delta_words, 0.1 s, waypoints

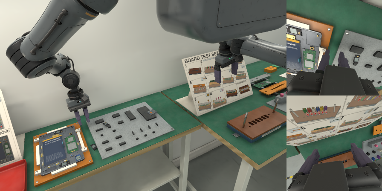R 393 413 881, 18 98 10, 89 -20 42, 94. L -315 540 735, 8 99 -13, 84 0 54, 28. Base. Camera 587, -3 49 87, 100 6 0

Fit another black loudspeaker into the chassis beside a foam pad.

R up 1 tipaway 0 L right 69 down 1 away 22 tipnear 2 ccw 1 tipright 1 B501500500
